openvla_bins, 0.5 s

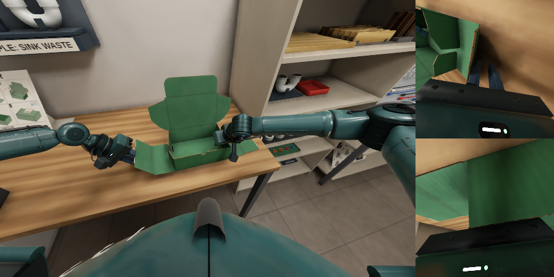R 57 14 609, -21 24 95, -95 18 -26, 3. L -248 83 518, 55 45 70, -77 60 22, 18. Base. Head 0 45. Camera 460, 0 -71 -71

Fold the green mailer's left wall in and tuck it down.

129 128 128 129 129 127 0 152 107 118 131 135 121 140 128 128 128 128 128
